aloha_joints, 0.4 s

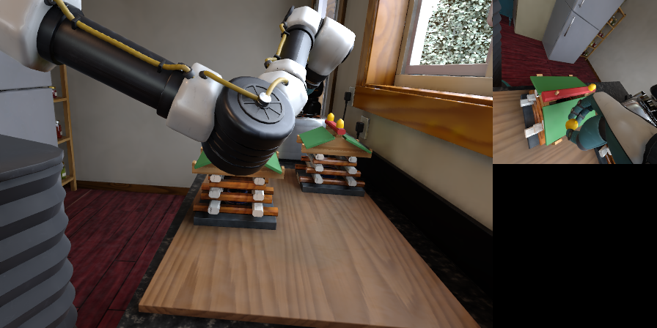R joints 29 58 97 91 -99 -45, 444 -414 227, 0 0 -100, 46 89 0, 13, tips 15 34 124, 24 63 125, 6 61 125, -10 42 56, -22 41 51. Torso joints 460. Base. Camera -252 -615 366, 89 35 -28, 38 -92 6
[0.511, 1.012, 1.692, 1.594, -1.722, -0.784, 0.14, 0.015, 0.034, 0.124, 0.024, 0.063, 0.125, 0.006, 0.061, 0.125, -0.010, 0.042, 0.056, -0.022, 0.041, 0.051, 0.460, 0.000, 0.000, 0.000]

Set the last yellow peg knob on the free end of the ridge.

[0.544, 0.986, 1.867, 1.762, -1.863, -0.792, 0.00, 0.016, 0.045, 0.121, 0.023, 0.057, 0.124, 0.006, 0.056, 0.123, -0.010, 0.042, 0.056, -0.022, 0.041, 0.051, 0.460, 0.000, 0.000, 0.000]
